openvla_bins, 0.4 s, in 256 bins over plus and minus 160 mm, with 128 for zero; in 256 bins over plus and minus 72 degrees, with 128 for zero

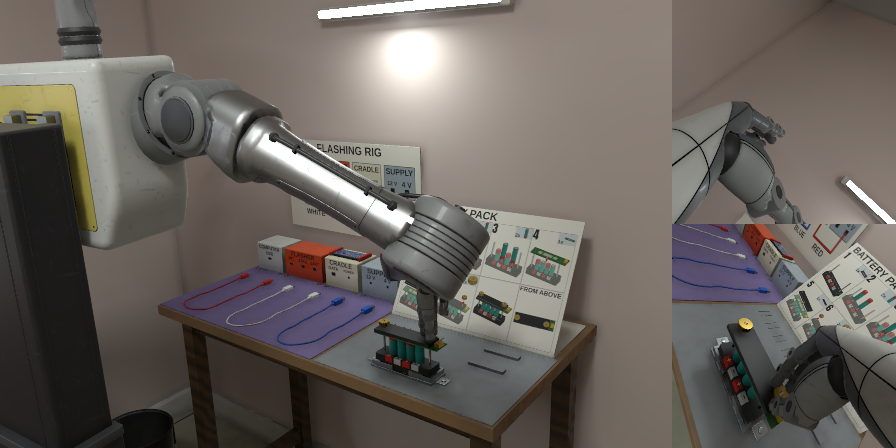R 186 216 1269, 4 96 26, 9 -26 96, 11, tips 16 36 134, 26 63 135, 6 65 135, -12 47 60. L -426 -362 1580, 91 -31 28, 41 56 -72, 104, tips 9 10 133, 25 -112 135, 7 -113 135, -11 -113 131. Base. Camera 662, -6 -96 -27

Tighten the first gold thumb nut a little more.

128 127 128 129 143 132 0 128 128 127 128 129 128 128 127 127 128 128 128 127 128 129 128 128 128 255 128 128 128 128 128 128 128 128 128 128 128 128 128 128 128
